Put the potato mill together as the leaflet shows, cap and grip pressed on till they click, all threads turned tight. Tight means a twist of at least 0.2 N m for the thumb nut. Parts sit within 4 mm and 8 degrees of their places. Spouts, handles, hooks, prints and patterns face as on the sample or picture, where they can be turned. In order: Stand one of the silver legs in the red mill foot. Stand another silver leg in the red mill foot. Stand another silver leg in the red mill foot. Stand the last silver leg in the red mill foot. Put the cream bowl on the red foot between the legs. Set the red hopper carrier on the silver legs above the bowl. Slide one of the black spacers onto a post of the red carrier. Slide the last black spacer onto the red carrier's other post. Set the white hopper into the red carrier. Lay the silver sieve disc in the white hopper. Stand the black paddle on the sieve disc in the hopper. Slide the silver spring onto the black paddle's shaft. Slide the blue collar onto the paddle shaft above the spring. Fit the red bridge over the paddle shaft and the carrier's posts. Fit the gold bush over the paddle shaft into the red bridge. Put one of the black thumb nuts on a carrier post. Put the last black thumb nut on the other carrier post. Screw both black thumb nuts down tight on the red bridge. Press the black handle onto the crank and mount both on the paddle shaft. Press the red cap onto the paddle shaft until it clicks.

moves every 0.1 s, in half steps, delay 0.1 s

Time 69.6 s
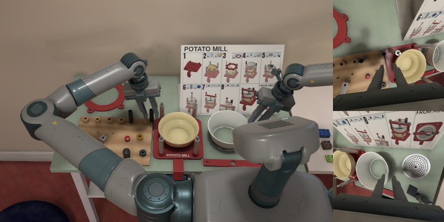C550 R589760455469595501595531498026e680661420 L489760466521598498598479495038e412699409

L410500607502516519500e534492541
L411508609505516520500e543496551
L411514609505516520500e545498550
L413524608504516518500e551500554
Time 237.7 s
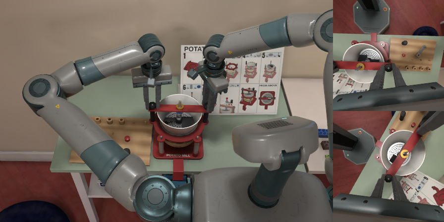C550 R542735454500600500460500592026e608626419 L492736455500600500401500484026e419679414

L503498497500532500500
L503498497500544500500
L503498497500548500500e501504502
L503498497500548500500
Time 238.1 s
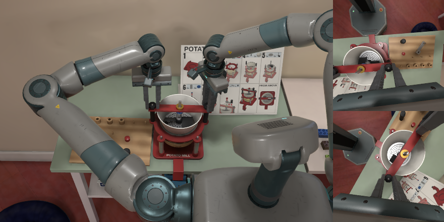C550 R542735454500600500461500592026e608626419 L492736455500600500400500497026e419679414

L503498497500548500500
R500498500500500500500 L503498497500550500500
L503498497500548500500
L503498497500536500500
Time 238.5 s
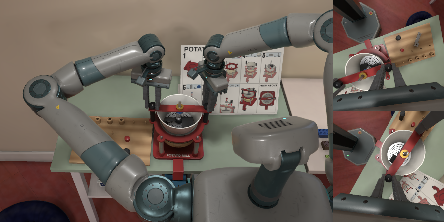C550 R542735454500600500461500592026e608626419 L492736455500600500403500523026e419680414

hold
hold
hold
hold
